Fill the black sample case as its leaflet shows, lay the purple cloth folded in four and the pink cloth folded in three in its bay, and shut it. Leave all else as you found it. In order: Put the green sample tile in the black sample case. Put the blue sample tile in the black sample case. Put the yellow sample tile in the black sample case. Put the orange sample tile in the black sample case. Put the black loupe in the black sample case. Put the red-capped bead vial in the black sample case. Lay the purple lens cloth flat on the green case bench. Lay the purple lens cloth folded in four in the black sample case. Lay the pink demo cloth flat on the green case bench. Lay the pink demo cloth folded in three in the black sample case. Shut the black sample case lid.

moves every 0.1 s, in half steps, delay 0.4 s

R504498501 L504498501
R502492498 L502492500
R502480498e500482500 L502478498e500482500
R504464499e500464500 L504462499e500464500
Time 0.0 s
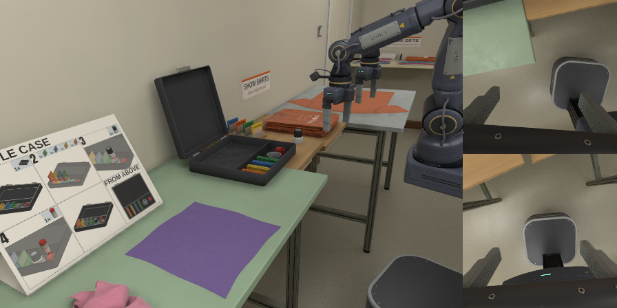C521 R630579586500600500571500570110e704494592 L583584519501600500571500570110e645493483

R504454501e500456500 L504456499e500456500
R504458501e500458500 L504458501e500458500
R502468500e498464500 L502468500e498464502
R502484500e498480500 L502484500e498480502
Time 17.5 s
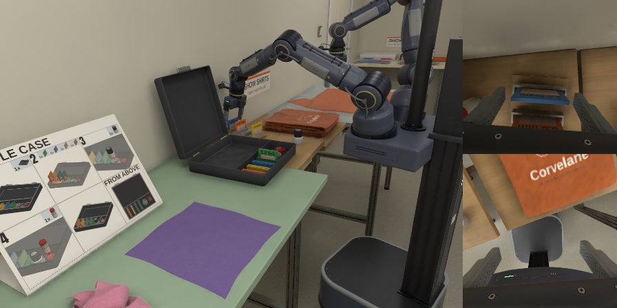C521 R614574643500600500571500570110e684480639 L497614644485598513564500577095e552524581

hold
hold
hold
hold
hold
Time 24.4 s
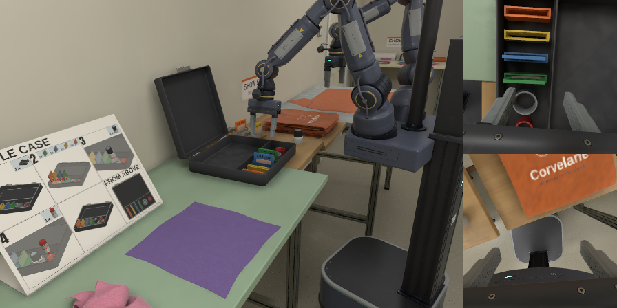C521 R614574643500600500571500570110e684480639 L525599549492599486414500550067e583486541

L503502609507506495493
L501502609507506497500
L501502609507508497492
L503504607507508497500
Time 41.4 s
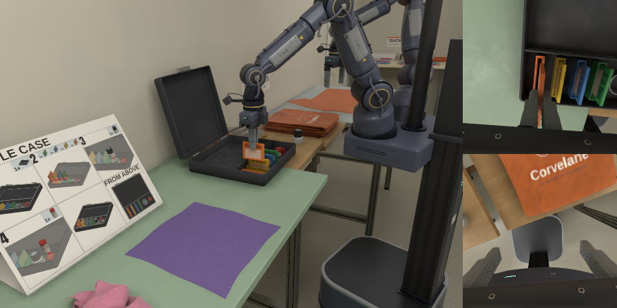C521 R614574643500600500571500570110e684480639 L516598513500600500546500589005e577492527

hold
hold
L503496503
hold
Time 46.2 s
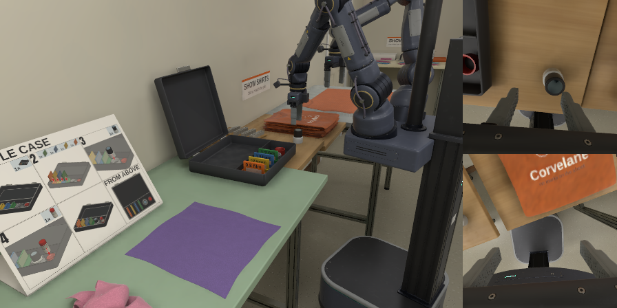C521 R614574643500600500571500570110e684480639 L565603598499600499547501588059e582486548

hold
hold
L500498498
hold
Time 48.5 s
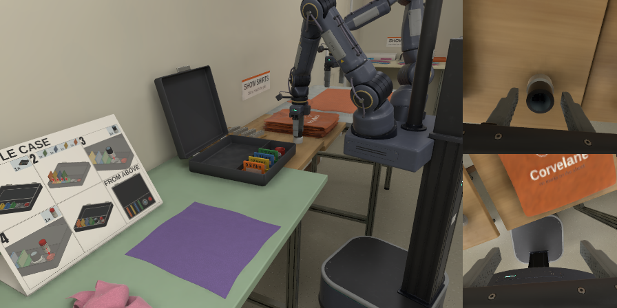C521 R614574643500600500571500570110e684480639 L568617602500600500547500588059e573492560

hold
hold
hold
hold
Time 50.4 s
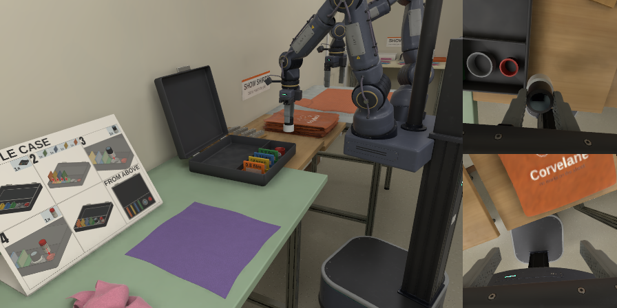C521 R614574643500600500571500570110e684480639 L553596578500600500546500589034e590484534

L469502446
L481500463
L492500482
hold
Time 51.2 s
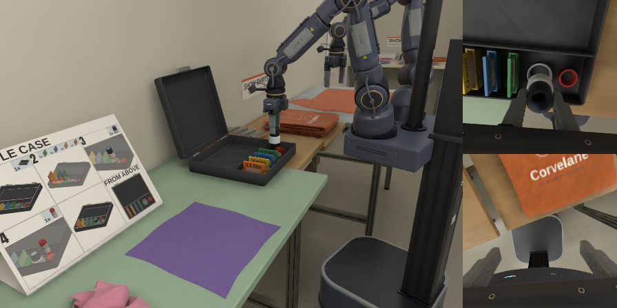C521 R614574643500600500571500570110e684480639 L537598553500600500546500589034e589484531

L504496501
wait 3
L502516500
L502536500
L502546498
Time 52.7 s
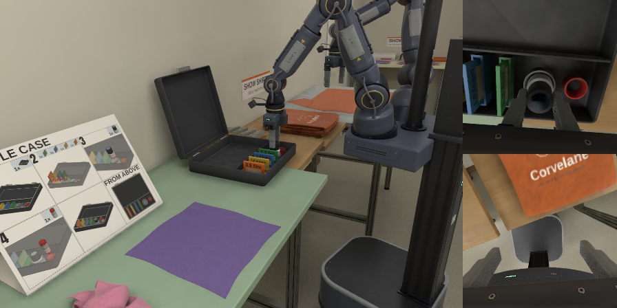C521 R614574643500600500571500570110e684480639 L537612553500600500547500588034e579489535

hold
hold
hold
hold
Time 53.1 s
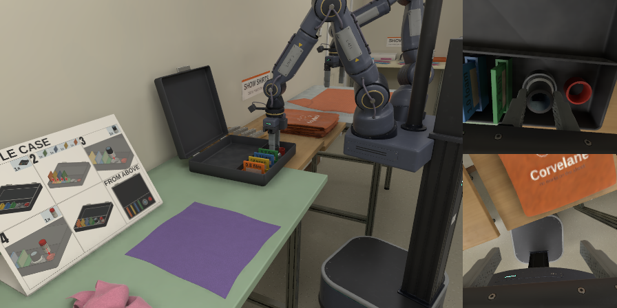C521 R614574643500600500571500570110e684480639 L537615553500600500547500588034e576490536

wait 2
L502474498
L502446500
L500428510500496502500
L497428524499490504500
L492448537498480508500
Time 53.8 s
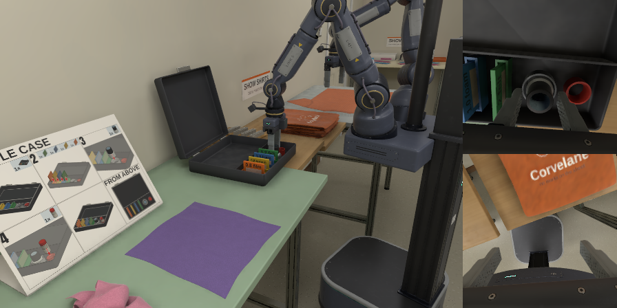C521 R614574643500600500571500570110e684480639 L537615553500600500547500588048e576490536

L488478546496470509500
L484494556498466510500
L483496560498464510500
L485498558498464510500
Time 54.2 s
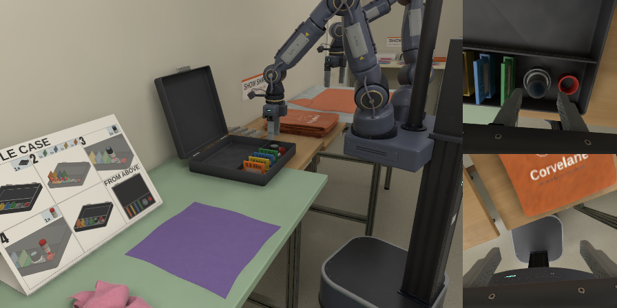C521 R614574643500600500571500570110e684480639 L536602555499600500543501590048e586486533

L485498560497464512497
L485498560497464512500
L482498562497464512500
L483498560497464512500
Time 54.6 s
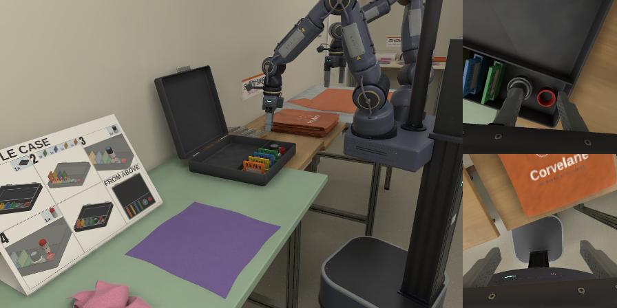C521 R614574643500600500571500570110e684480639 L532599567492600496520506598048e584486537

L485498558497466512500e479514549
L485498558497466512500
L485498560497464512500
L485498560497464512500
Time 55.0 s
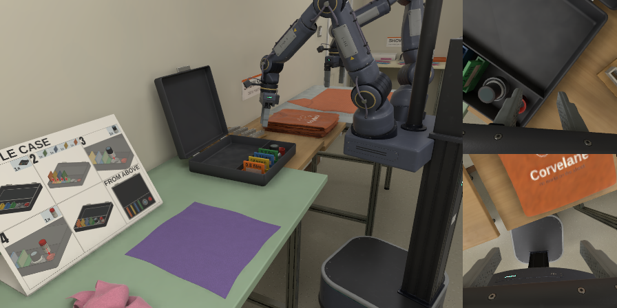C521 R614574643500600500571500570110e684480639 L528599580485598490492509599045e579488547

L485498558497466512500
L484498556497466512500
L482498553497464512500
L477498548497464512500
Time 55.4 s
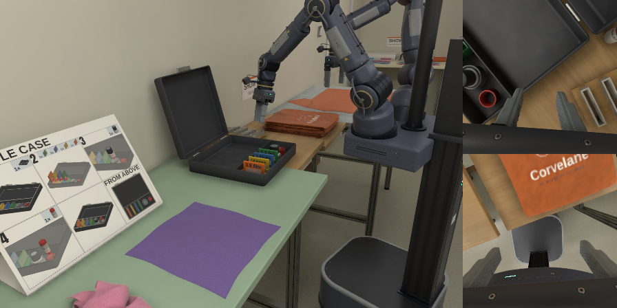C521 R614574643500600500571500570110e684480639 L524599594480597483465509593045e575491559

L470500545497466512497
L459502538498470510497
L448504534498472508500
L431506524498476508497
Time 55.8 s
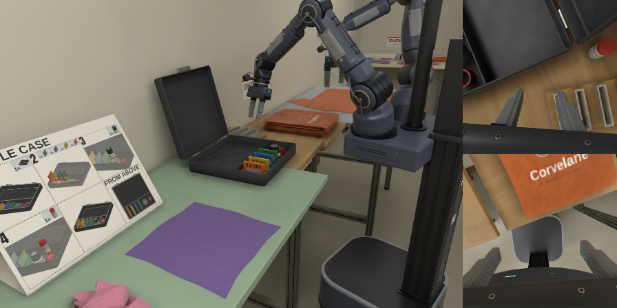C521 R614574643500600500571500570110e684480639 L520599606478594475441507580045e573495573

L419508513498480508500
L417508506498480508500
L422508501499482506500
L438506501499488506500
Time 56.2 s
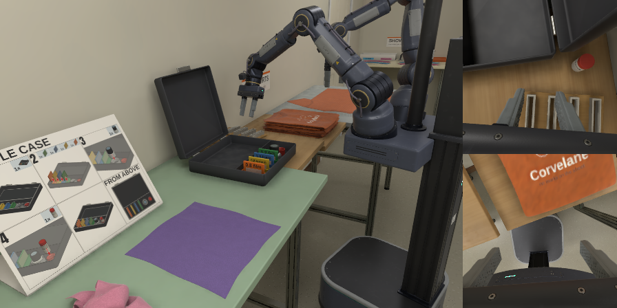C521 R614574643500600500571500570110e684480639 L511599615478592468423504563042e570505585

L457502499499492504500
L482500500
L496498499
hold
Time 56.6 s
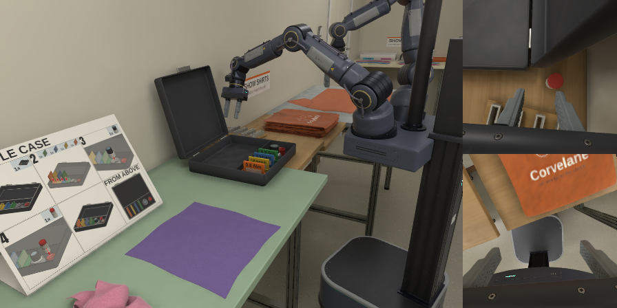C521 R614574643500600500571500570110e684480639 L493601618479591463414501551042e562519592

L502498498
hold
hold
L499516496
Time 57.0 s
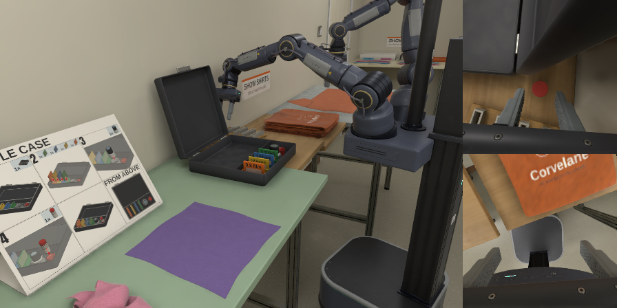C521 R614574643500600500571500570110e684480639 L487602618480590462412500548042e558526593

L497534493
L496546491500498502500
L496544491
L498538491
L500530492
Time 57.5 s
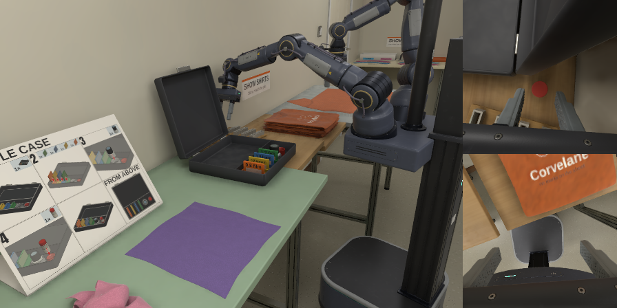C521 R614574643500600500571500570110e684480639 L487603617479590462412500548042e558526593

L499516496
hold
hold
L504498499500500500460
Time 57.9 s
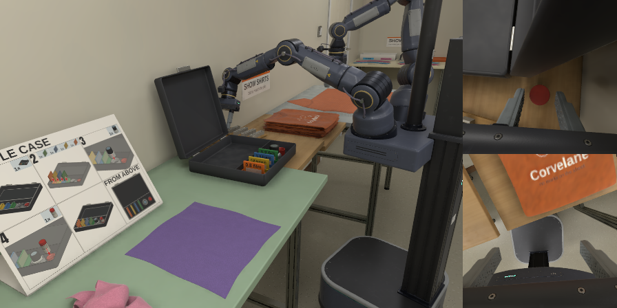C521 R614574643500600500571500570110e684480639 L486613616479590461412500547042e557531594

L504498499500500500460
L502498498502500500460
hold
L502498498500500500500
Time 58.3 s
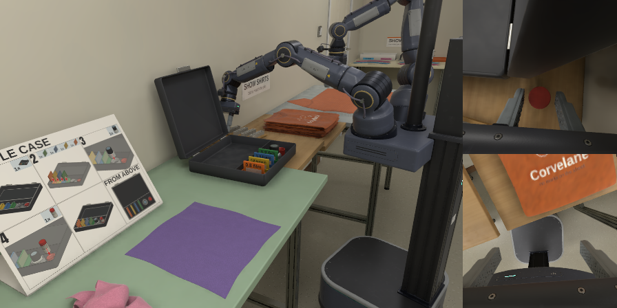C521 R614574643500600500571500570110e684480639 L486615615479590461412500547042e556532594

L502498500500500500472
hold
hold
hold
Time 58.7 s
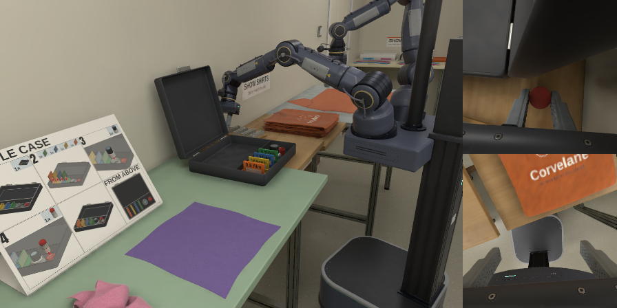C521 R614574643500600500571500570110e684480639 L486615615479590462412499547028e556531594

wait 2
L505476503
L507452508498502500500
L510434510
L516430510
L536434502500506498500e525442481
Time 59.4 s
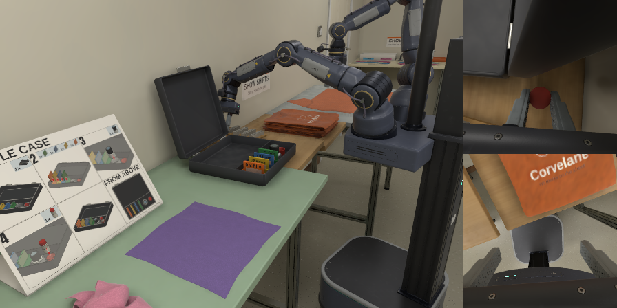C521 R614574643500600500571500570110e684480639 L486615615479590462412499547027e556532594

L559448490500514498500e533420470
L580464479500522500500
L591482469500524500500
L591490457500526500500
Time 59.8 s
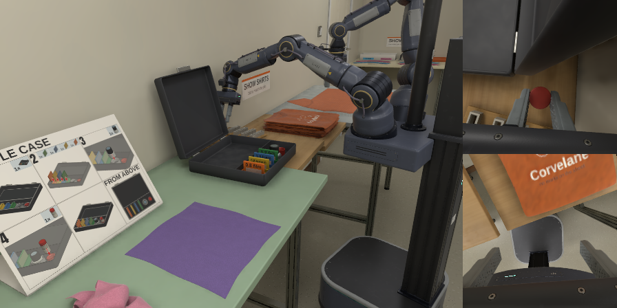C521 R614574643500600500571500570110e684480639 L487603617479590462412500548027e559525594

L585494447498528498500
L574496441498530498500
L565498436500534500500
L556500430500534500500
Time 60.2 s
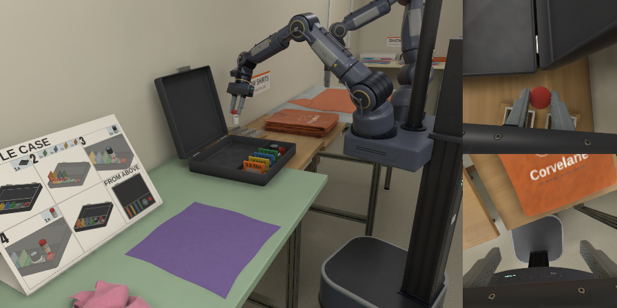C521 R614574643500600500571500570110e684480639 L503595613473590465420500560027e569506585

L554502424498534498500
L553502426498534498500
L551500427500534500500
L551500425500536500500
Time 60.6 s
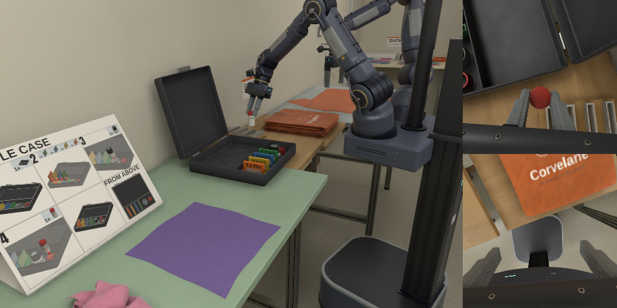C521 R614574643500600500571500570110e684480639 L519595601466590472436500577027e579492572

L551502425500534500500
L548502431498530500500
L541500442498526500500
L532500458500520500500
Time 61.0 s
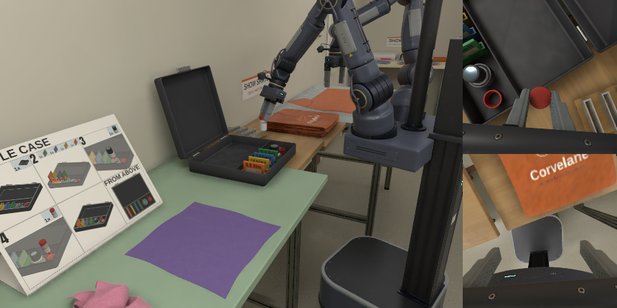C521 R614574643500600500571500570110e684480639 L530595585460590482459500591027e587484554

L522500472500514500500
L512500484
hold
L502498498500500500500
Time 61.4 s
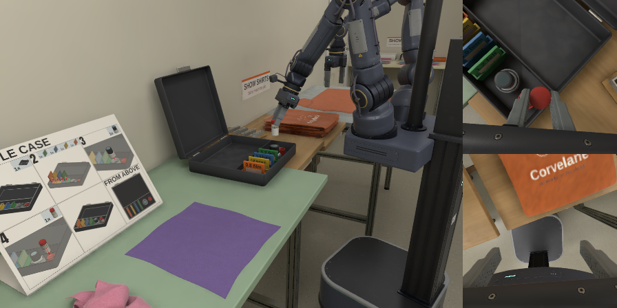C521 R614574643500600500571500570110e684480639 L540596570457590492482500598027e595482535

hold
L502502500
L502518500
L504534499
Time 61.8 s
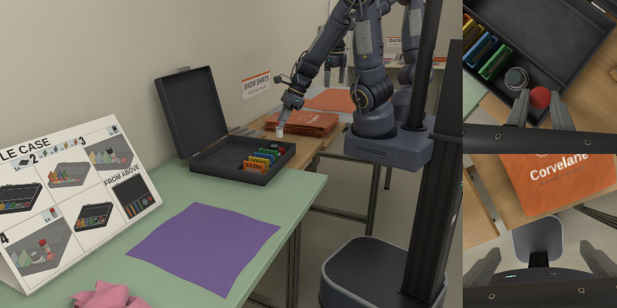C521 R614574643500600500571500570110e684480639 L543596566457590495488500599027e598482530

L504544499
L504548499
L506544499
L506540499
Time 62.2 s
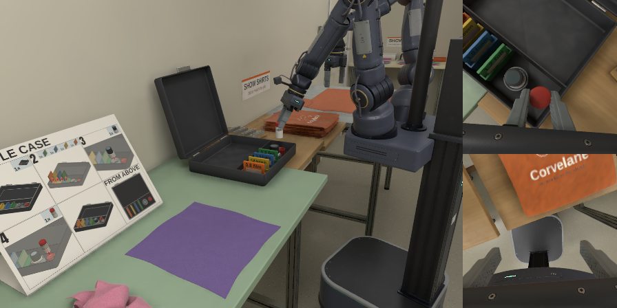C521 R614574643500600500571500570110e684480639 L543598566457590495488500599027e596482532

L504532499502500500500
L502526500502500500512
L502516500
hold
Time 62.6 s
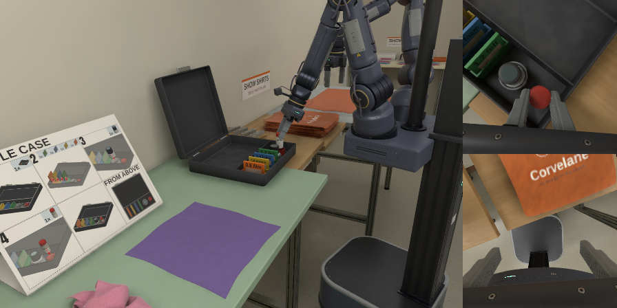C521 R614574643500600500571500570110e684480639 L543608566457590495489500599027e588483545

hold
hold
hold
hold
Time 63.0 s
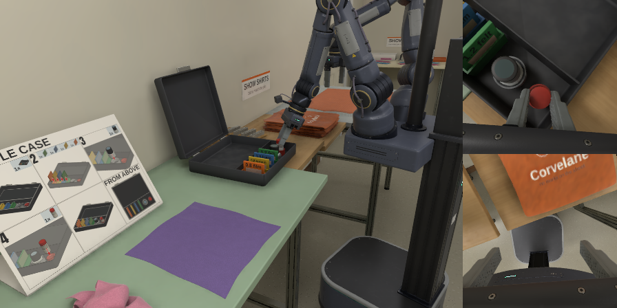C521 R614574643500600500571500570110e684480639 L543614566457590495489500599033e582486551

hold
L500498498
hold
L500498498
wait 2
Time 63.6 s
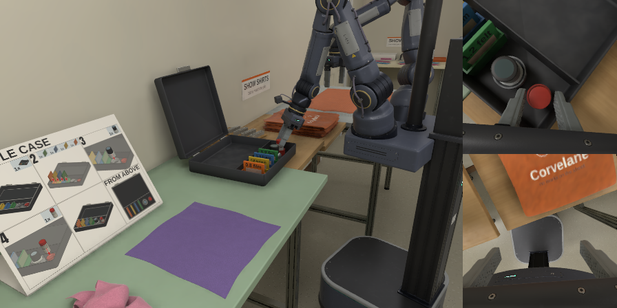C521 R614574643500600500571500570110e684480639 L543614566457590495489500599039e582486551

R482504496502500502496 L502474500
R458510495505500505490 L502446500
R435516490508502508500 L505428505500502500500
R419520488510502508483 L510422510498506498500
R411522487510500510500 L517444516495516493500
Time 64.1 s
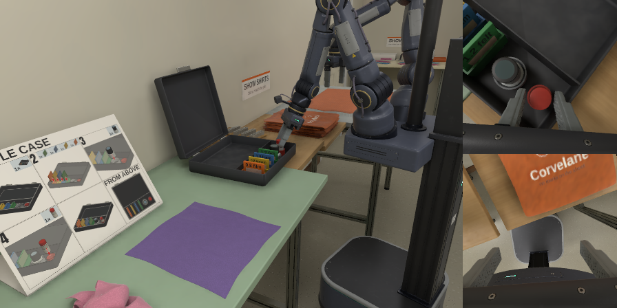C521 R614574643500600500571500570110e684480639 L543614566457590495489500599039e582486551

R405524487512500513493 L520472519495528487503
R404524489512502513500 L522490521493532484500
R404524489512502513493 L524496524493534484505
R406522488512500513500 L527498524493534484500
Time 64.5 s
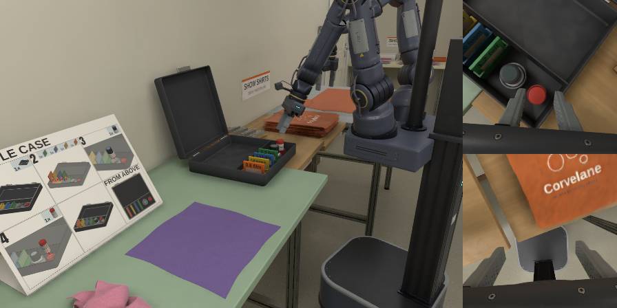C521 R601577641496600505572499569093e672482637 L544600567457590496490500600039e595482535

R405522487512500513493 L529498527493534484500
R405522487512500511500 L529500527493534484500
R405522487512502513493 L527500524495534485503
R405522487512502513500 L529500527495534485500
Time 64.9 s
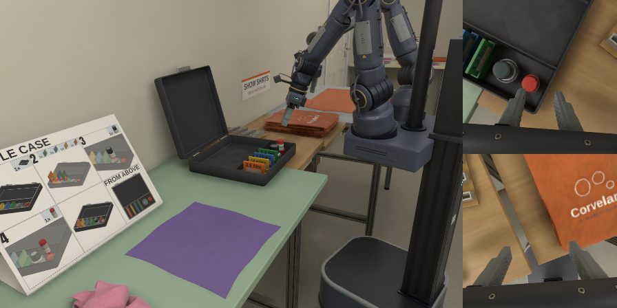C521 R579583639488598514573499569079e655487632 L548596572467594500513504599043e598482530

R405522487512500513492 L529500525493534484500
R404522489512500513500 L529500527493534484500
R408520490512500513495 L527500524493534484500
R416518490510500510500 L526498522495532487500
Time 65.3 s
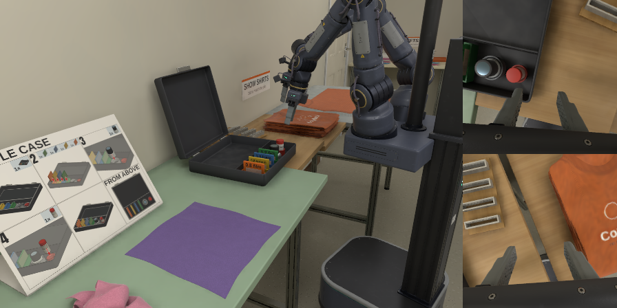C521 R558588636480596522573499568065e639496625 L554596578479598503538505592047e597482532

R428514490508502510500 L524498520497526487503
R446510494506500510500 L519498514496520489500
R466506497505500505500 L514500509497514493500
R482502498503500503500 L509498506498508498500
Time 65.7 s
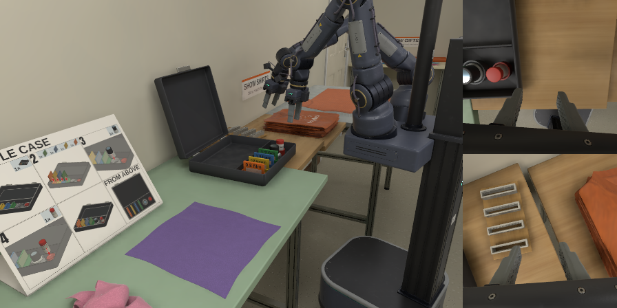C521 R537593633473591530574500568052e625509618 L559596584492600502561504579047e594482537

R496500499502500502497
R502498500502500502497
hold
R504498499500500500497
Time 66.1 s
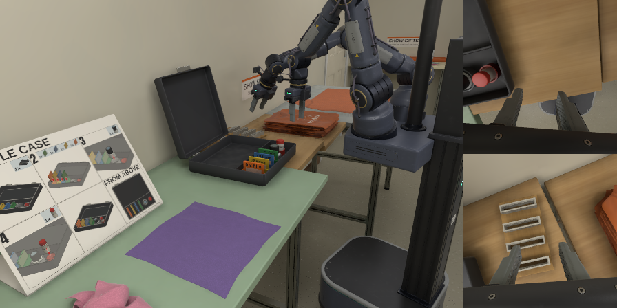C521 R524596632469588535574500567052e617521614 L563597587500600500573500568048e593482540

hold
hold
hold
L504500501
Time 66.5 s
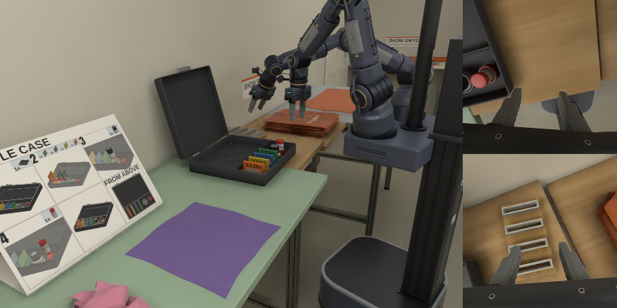C521 R523597632468588536574500567049e617522614 L563596587500600500574500567050e593482540

R502496500
hold
R504498501
R504498501
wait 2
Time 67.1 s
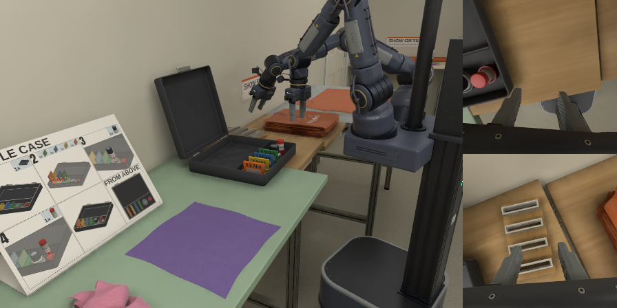C521 R523596632468588536574500567049e617522614 L563597587500600500574500567050e592482540

hold
B496505503
B487515508
B478527513
B471535518
B466541521
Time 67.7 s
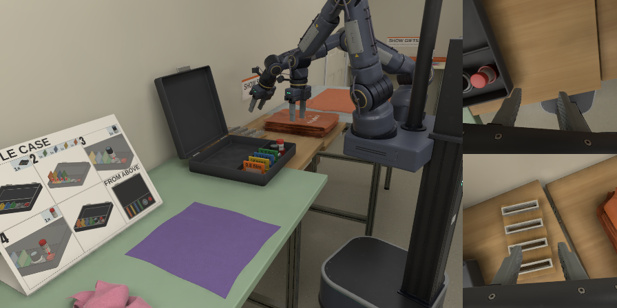C521 R523596632468588536574500567049e617522614 L563597587500600500574500567050e592482540

B462545523
B463543522
B466539521
L503498505500500500500 B471534518
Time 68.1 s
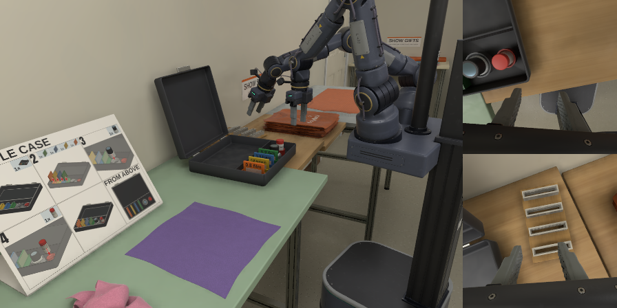C521 R520596613466588534572500570049e615522598 L562596570500600500572500570050e593482524

B479525513
B488514507
B497506502
B500508502
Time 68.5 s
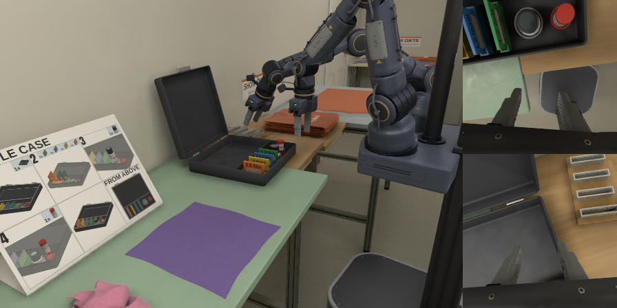C521 R515596578464588532567500574049e611522570 L560597538500600500567500575050e594482495

B499517504
B498527505
B497535507
L502498498 B497543509
